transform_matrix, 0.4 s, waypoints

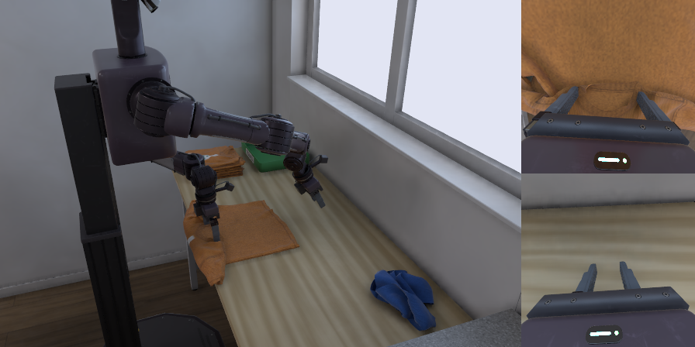R 625 -42 72, 47 1 -88, 2 -100 0, 42. L 238 3 17, 7 0 -100, 2 -100 0, 109. Base. Camera -65 -1270 892, 32 83 -45, 93 -36 -1
right matrix: 0.884 0.018 0.468 0.625 0.017 -1.000 0.007 -0.042 0.468 0.001 -0.884 0.072; gripper: 0.042
left matrix: 0.997 0.023 0.073 0.238 0.023 -1.000 0.002 0.003 0.073 0.000 -0.997 0.017; gripper: 0.109
base: 0.000 0.000 0.000

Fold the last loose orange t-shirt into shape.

right matrix: 0.929 0.019 0.369 0.561 0.018 -1.000 0.005 -0.103 0.370 0.002 -0.929 0.086; gripper: 0.036
left matrix: 0.997 0.022 0.074 0.226 0.022 -1.000 0.001 0.003 0.074 0.001 -0.997 0.014
